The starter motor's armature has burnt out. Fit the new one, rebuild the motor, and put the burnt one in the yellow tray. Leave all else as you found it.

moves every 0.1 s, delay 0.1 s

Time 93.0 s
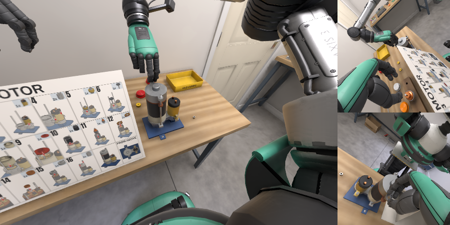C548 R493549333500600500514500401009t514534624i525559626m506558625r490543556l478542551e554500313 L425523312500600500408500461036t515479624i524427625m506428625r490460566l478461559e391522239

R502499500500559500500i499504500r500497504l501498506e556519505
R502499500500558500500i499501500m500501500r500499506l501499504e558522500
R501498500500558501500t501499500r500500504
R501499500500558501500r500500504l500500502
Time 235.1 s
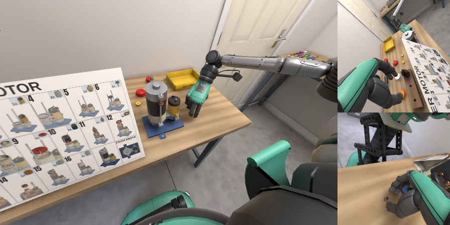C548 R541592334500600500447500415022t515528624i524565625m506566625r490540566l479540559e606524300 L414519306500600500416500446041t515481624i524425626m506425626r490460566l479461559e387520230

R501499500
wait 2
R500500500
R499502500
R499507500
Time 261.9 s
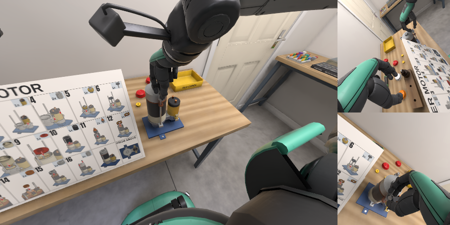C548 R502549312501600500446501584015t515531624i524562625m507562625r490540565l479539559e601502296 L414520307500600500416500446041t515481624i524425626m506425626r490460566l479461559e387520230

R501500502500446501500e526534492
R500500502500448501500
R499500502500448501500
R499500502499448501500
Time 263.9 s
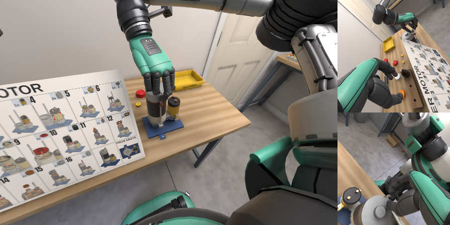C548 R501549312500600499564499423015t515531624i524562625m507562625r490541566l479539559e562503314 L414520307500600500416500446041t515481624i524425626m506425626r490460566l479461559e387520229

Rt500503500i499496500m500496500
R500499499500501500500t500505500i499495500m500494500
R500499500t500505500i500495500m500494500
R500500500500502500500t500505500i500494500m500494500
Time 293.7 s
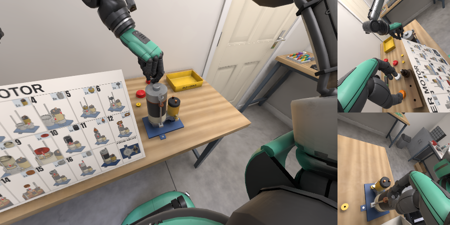C548 R493550334501600500596499472002t513536624i523550625m505557626r490542556l478542551e539486301 L414520307500600500416500446041t515481624i524425626m506425626r490460566l479461559e387520230

R500487501500489501500t500499500i500503500m500502500
R500487500500478500500t500496500i500506500m500504500l500500501
R498487501500466500500t501490500i500514501m500509500r500499504l500500503
R495486504500458500500t502485500i500519501m500514500l500499503e512487491
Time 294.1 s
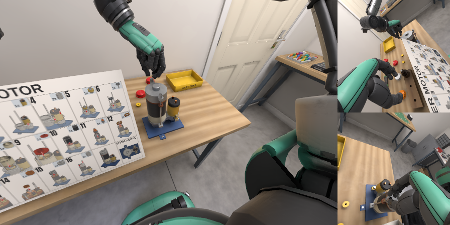C548 R493545334500600500600500494009t513534624i523555624m505561626r490542556l478542551e542483299 L414520307500600500416500446041t515481624i524425626m506425626r490460566l479461559e387520229

R491490507500454500500t502487501i500516501m501512500r500499507l501498505e514488492
R487495510500452500500t501492500i500510500l501499503e516493496
R486499512500452501500r500500504e520497500
R486500512501452501500r500500502l500500502e525499502
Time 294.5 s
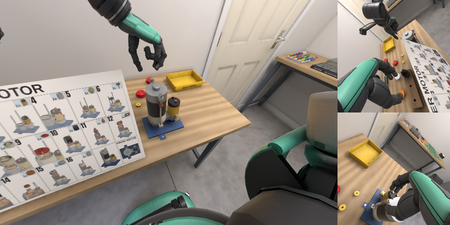C548 R489541338501600500581500558039t515520624i523574625m506574626r490540563l478540556e549480298 L414520307500600500416500446041t515481624i524425626m506425626r490460566l479461559e387520230

R485499511501452501500t500499500r500500502e528501504
R485499510500453500500e529505506
R484500509500453501500r500500501l500500501e530510508
R483501508500452501500e530514510
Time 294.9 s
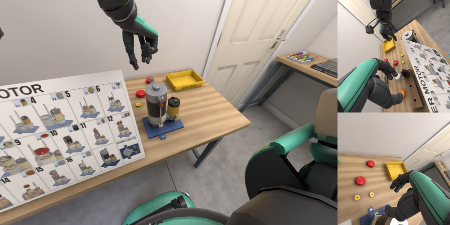C548 R482541342501600500525500597041t515519624i523575625m506575626r490540566l478540558e560482300 L414520307500600500416500446041t515481624i524425626m506425626r490460566l479461559e387520230

R483501507500452501500l501500501e528518512
R483501505500453501500e525521513
R482502501500453501500e520524514
R482501499500452501500l500499501e514526515
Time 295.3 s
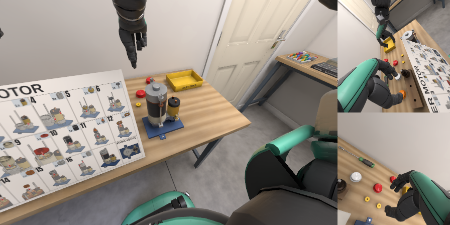C548 R475541344501600500457500590041t515519624i523575625m506575626r490540566l479540559e570490305 L414520307500600500416500446041t515481624i524425626m506425626r490460566l479461559e387520229

R482502499499452501500e507528516
R482502498499453501500e499530517
R482503496499453501500e489531518
R482502496499453501500e480530517
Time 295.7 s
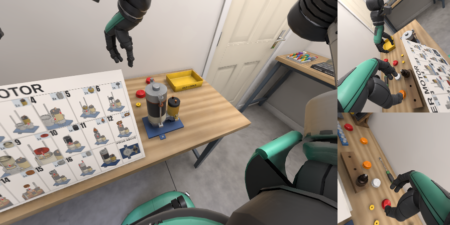C548 R467542343501600501409501541041t515519624i523575625m506575626r490540566l478539560e569501312 L414520307500600500416500446041t515481624i524425626m506425626r490460566l479461559e387520230

R482503495499452501500e469526515
R482503495499452501500
R481502495500452501500
R481503495500453500500
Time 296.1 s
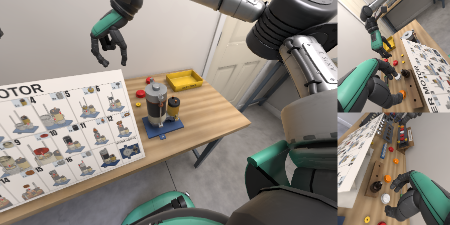C548 R459543341500600500404500473041t515519624i523575625m506575626r490540566l478539560e553512317 L414520307500600500416500446041t515481624i524425626m506425626r490460566l479461559e387520229

R475505493500462500500
R468509491500475500500
R468518490500487500500
R473527491
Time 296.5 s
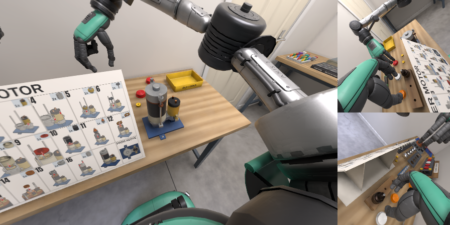C548 R448546338500600499428500431041t515519624i523575625m506575626r490540566l478539560e528517312 L414520307500600500416500446041t515481624i524425626m506425626r490460566l479461559e387520229

R482533495e489512496
R491535499
R497533500
R499529500
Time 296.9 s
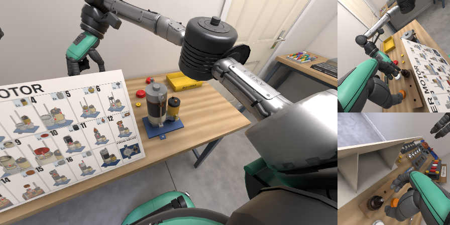C548 R441560336500600499429500430041t515519624i523575625m506575626r490540566l478539560e525523312 L414520307500600500416500446041t515481624i524425626m506425626r490460566l479461559e387520229

R500517500
hold
R500500500
hold
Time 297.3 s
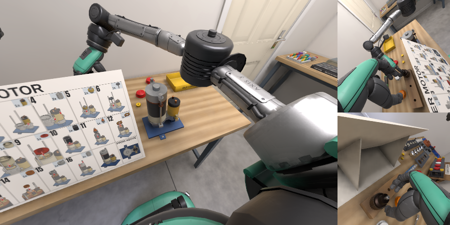C548 R441566336500600499429500430041t515519624i523575625m506575626r490540566l478539560e526525313 L414520307500600500416500446041t515481624i524425626m506425626r490460566l479461559e387520229

hold
R501505499
R502511497
R502515498
R501516499
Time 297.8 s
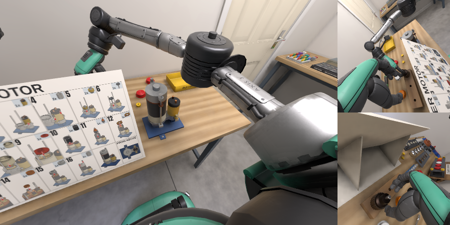C548 R441569336500600500429500430041t515519624i523575625m506575626r490540566l478539560e527527314 L414520307500600500416500446041t515481624i524425626m506425626r490460566l479461559e387520230

R500516499
R500515499e501504501
R500510500
hold
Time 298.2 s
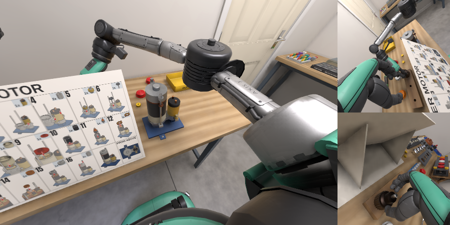C548 R441576335500600500429500430041t515519624i523575625m506575626r490540566l478539560e528529314 L414520307500600500416500446041t515481624i524425626m506425626r490460566l479461559e387520229

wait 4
R500499500
hold
hold
hold
R500500500500499500500t500504500i500496500m500495500
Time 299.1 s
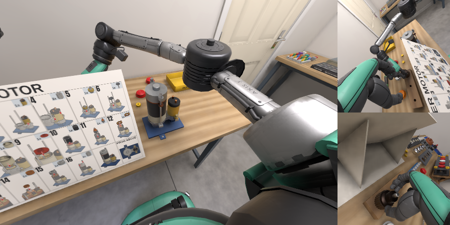C548 R441576336500600500429500430041t515519624i523575625m506575626r490540566l478539560e527529314 L414520307500600500416500446041t515481624i524425626m506425626r490460566l479461559e387520230

R500500499t500505500i500495500
Ri500495500m500494500
R500499500501500499500t500504500i500495500m500494500
Rt500503500i500495500m500494500
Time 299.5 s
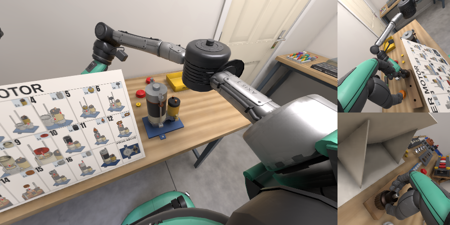C548 R441576335500600500429500429030t515524624i523569625m506568626r490540566l478539560e527529313 L414520307500600500416500446041t515481624i524425626m506425626r490460566l479461559e387520229

R500499500500501499500t500504500i500495500m500494500
R500500500t500504500i500495500m500494500
R500500500500500500500t500504500i500497500m500499499
Rt501509498i500496499m500495498r500500499l500500499
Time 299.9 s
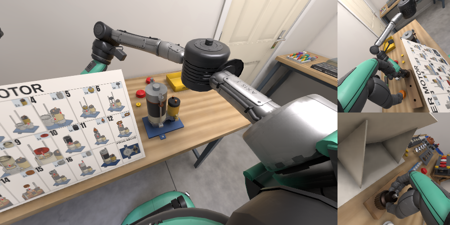C548 R441576335501600500429501429023t515526625i524565626m506563626r490540566l478539560e526529313 L414520307500600500416500446041t515481624i524425626m506425626r490460566l479461559e387520230

Rt502520494i499491497m499490495r500500497l501500497
Rt503528490i498487495m499486494
Rt503526490i498487495r500500497l501501497
Rt503527490i498485495m500486494r500500497l501501497
hold
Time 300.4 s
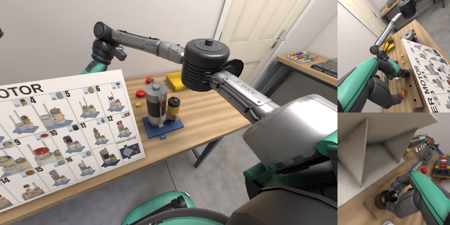C548 R441576336501600500429501429019t515528624i524564625m506562625r490540563l479539557e526529313 L414520307500600500416500446041t515481624i524425626m506425626r490460566l479461559e387520229

Rr500500497l500500498
hold
Rr500501497l500500498
hold
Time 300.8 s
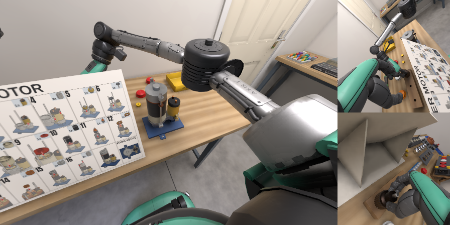C548 R441576336501600500429501430019t515528624i524563625m507562625r490540558l479540553e526529313 L414520307500600500416500446041t515481624i524425626m506425626r490460566l479461559e387520229

R501499499
R500496499r500501498l500501499
R500492499
R500485499
R501478500r499502499l500501499
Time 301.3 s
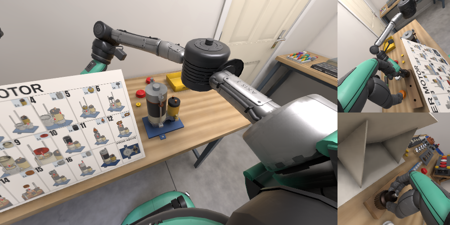C548 R441576335501600500429501429019t515528624i525564625m507562625r490541557l478541552e527529313 L414520307500600500416500446041t515481624i524425626m506425626r490460566l479461559e387520229

R501470499
R502466500
R510467506
R520472514500501500500e510486503
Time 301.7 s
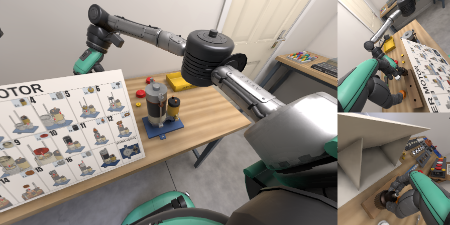C548 R442564336501600500429501429019t515528624i525564625m507562625r490543556l478542551e527523313 L414520307500600500416500446041t515481624i524425626m506425626r490460566l479461559e387520229

R533481523500504500500e526491508
R542491528500508500500e539495512
R546497530501516501500e552499514
R546498530502523502500e560499511
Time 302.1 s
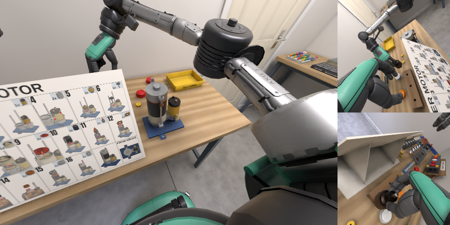C548 R456557346501600500423501436019t515528624i525564625m507562625r490543556l478542551e543520317 L414520306500600500416500446041t515481624i524425626m506425626r490460566l479461559e387520229

R545496530503526502500e558494505
R545498529503526501500e553496500
R544496530503526501500e548495496
R543498531503526501500e543498494
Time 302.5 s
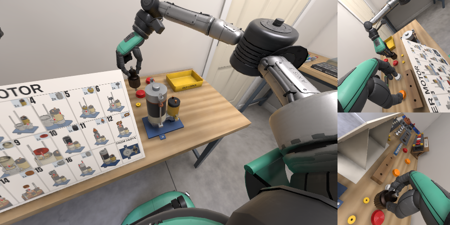C548 R472558358499600504407501464019t515528624i525564625m507562625r490543556l478542551e561520318 L414520307500600500416500446041t515481624i524425626m506425626r490460566l479461559e387520229

R543496532503527501500e538496492
R543498532503527500500e533497491
R543496531503526499500e528494490
R543497531503526499500e525496490
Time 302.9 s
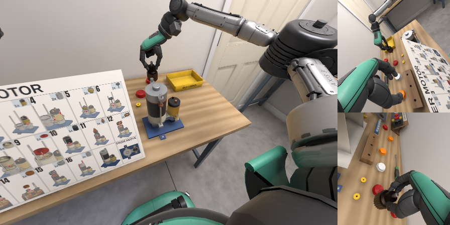C548 R493558373501600508400500508019t515528624i525564625m507562625r490543556l478542551e580518314 L414520307500600500416500446041t515481624i524425626m506425626r490460566l479461559e387520229

R543496532504526499500e521495491
R542498531503526499500e517497492
R542496531503526499500e513496493
R543497532503527498500e509497495
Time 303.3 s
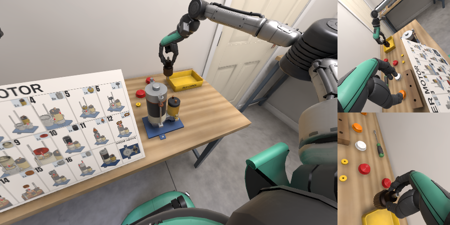C548 R511558387505599511411500545019t516528624i525564625m507561625r490543556l478542551e588517311 L414520307500600500416500446041t515481624i524425626m506425626r490460566l479461559e387520229

R542496532503527497500e504495496
R541496532503526497500e500494498
R540496531503525497500e496495501
R538497530503525497500e493496502
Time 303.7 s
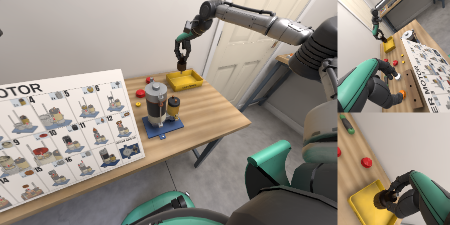C548 R530558401513599511435500576019t516528624i525564625m507561625r490543556l478542551e588516310 L414520307500600500416500446041t515481624i524425626m506425626r490460566l479461559e387520229

R533500525502522497500e490498504
R526504520502517498500e491500504
R515511512501510498500e494503503
R506514505e497504502
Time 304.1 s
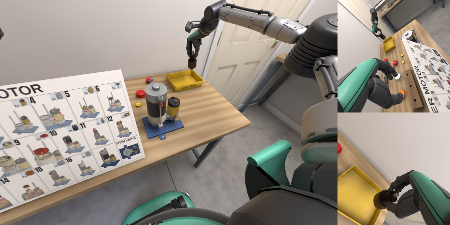C548 R543560412518598508459500591019t516528624i525564625m507561625r490543556l478542551e585516312 L414520307500600500416500446041t515481624i524425626m506425626r490460566l479461559e387520229

R501510500t503527490i496484495m499487495
hold
R499496498
hold
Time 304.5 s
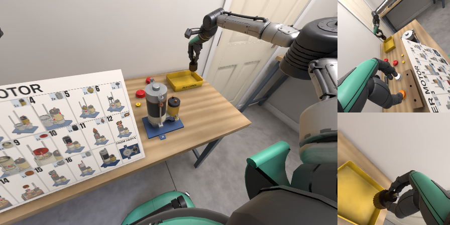C548 R544565413519598508461500592019t517528624i523564626m506561626r490543556l478542551e585517312 L414520307500600500416500446041t515481624i524425626m506425626r490460566l479461559e387520229

hold
hold
R499496498
hold
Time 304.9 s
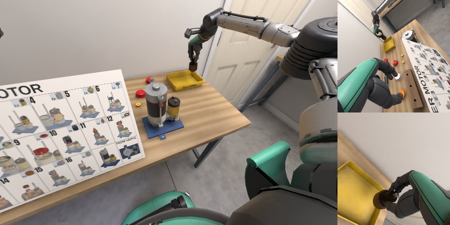C548 R544565412519598508461500592019t517528624i523564626m506561626r490543556l478542551e585517312 L414520307500600500416500446041t515481624i524425626m506425626r490460566l479461559e387520229

Rt500528490i498484494
hold
hold
R498504498501500499500
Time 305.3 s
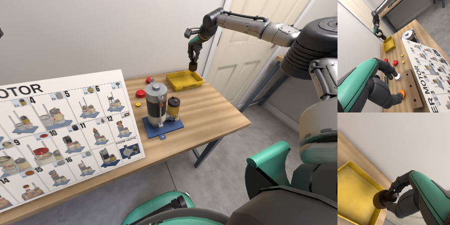C548 R544565412519598508460500592019t517528624i524564626m506561626r490543556l478542551e585517312 L414520307500600500416500446041t515481624i524425626m506425626r490460566l479461559e387520229

R497512497502501497500
R498516497502501496500
R498515498501500497500
R499515499501500498500
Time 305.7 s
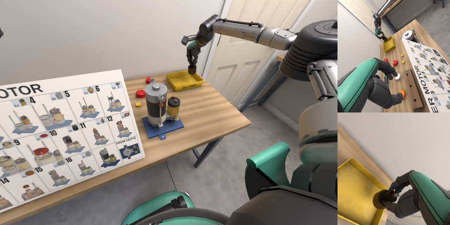C548 R543572412523597510461500592019t517528624i524564626m506561626r490543556l478542551e585519312 L414520307500600500416500446041t515481624i524425626m506425626r490460566l479461559e387520229

R499513499501500498500t499527490m500488494
R500510498
R499508498
R500506499
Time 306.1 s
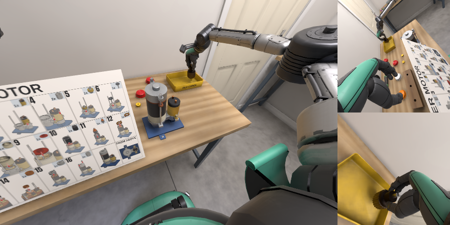C548 R543578412525596511461500592019t516528624i524564626m507561626r490543556l478542551e585521313 L414520307500600500416500446041t515481624i524425626m506425626r490460566l479461559e387520229

R499504499501500499500
R495505497502500494500e494496502
R490506495504500489500e490493503
R486508493506500484500e487495504
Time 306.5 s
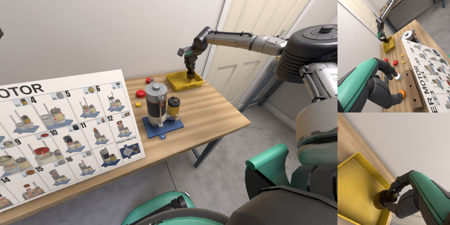C548 R541579412532594514461499592019t514528624i524564625m507561626r490543556l478542551e583519314 L414520307500600500416500446041t515481624i524425626m506425626r490460566l479461559e387520230

R485511492508500481500e483500507
R485513492508500480500e481504507
R486514493508500480500
R487515494507500483500t503527490
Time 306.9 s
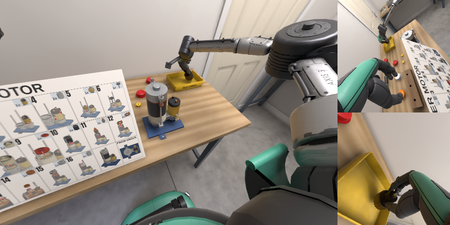C548 R535582409556579524461499592019t514528624i524564625m507562626r490543556l478542551e575520317 L414520307500600500416500446041t515481624i524425626m506425626r490460566l479461559e387520230

R487514494505500487500e480512507
R489513494503500491500e486514505
R491512495502500495500e489510503
R493510496e491507503
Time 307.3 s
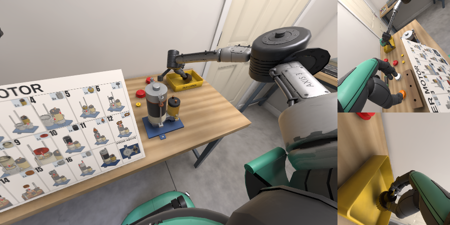C548 R530588407567568529461500592019t513529624i524564625m507561626r490543556l478542551e568524318 L414520307500600500416500446041t515481624i524425626m506425626r490460566l479461559e387520230

R493509496e494503501
R493510496t505527490
R494509497
R496509497
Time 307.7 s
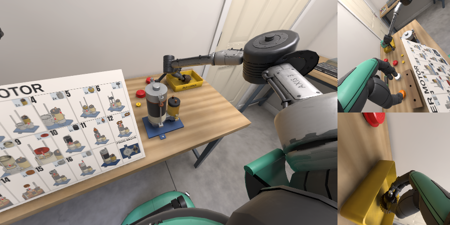C548 R527591406567568529461499592019t513528624i524564625m507561625r490543556l478542551e566525319 L414520307500600500416500446041t515481624i524425626m506425626r490460566l479461559e387520230

R497509497
R498509497t506518494i498483494m499493498
R499511498t506512496i500492498m499498500
R501510500t505506499i500498500m500501502r500500501l501500501
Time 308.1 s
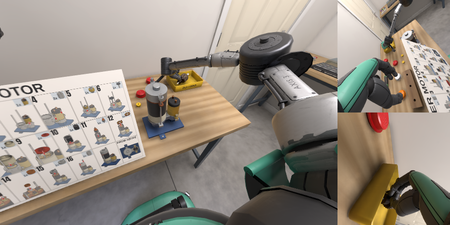C548 R525592405567568530461499592000t511541621i522552622m506550620r490543556l478542551e564527320 L414520307500600501416500446041t515481624i524425626m506425626r490460566l479461559e387520230

Rt505500501i501504502m500503503r500499502l501499502
Rt504498501m501503503r500499503l501499503
Rt504499501i501502501m500502503r500499503
R505509502t504500501
